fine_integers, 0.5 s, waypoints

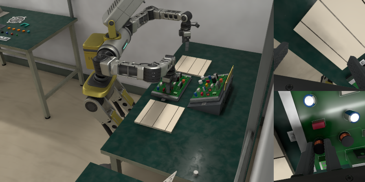R 377 -20 827, 0 0 -100, 20 98 0, 18. L 416 405 917, 0 0 -100, 31 -95 0, 110. Base. Camera 628 -1536 1936, -23 78 -59, 97 25 -5
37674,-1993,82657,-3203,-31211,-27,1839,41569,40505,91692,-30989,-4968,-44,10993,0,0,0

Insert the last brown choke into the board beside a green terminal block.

37761,-2045,82703,-2210,-31311,31,42,41601,40497,91656,-31055,-4815,24,10993,3,1,3
